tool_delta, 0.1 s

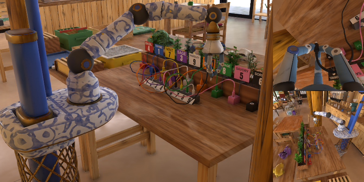R 324 459 1299, 1 99 -13, 51 11 85, 4, tips 0 -19 145, 4 3 144, -5 1 143. Base. Camera 1505, -2 38 93, 100 4 0

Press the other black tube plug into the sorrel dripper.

R505547489491500517531t500529481i468482470m535482462 B500500500
